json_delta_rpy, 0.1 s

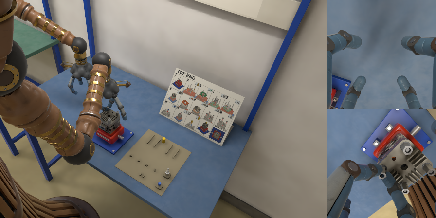R 498 124 183, 4 2 -100, -96 -26 -4, 3, tips 0 -11 176, 115 0 177, 1 12 177, -116 0 177. L 499 396 115, 0 0 -100, -1 100 0, 101, tips 0 60 179, 61 0 179, 0 -60 179, -60 0 179. Base. Camera 73 -745 1108, 49 52 -69, 78 -62 9

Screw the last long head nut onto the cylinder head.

{"right": {"grip": 0.00}}
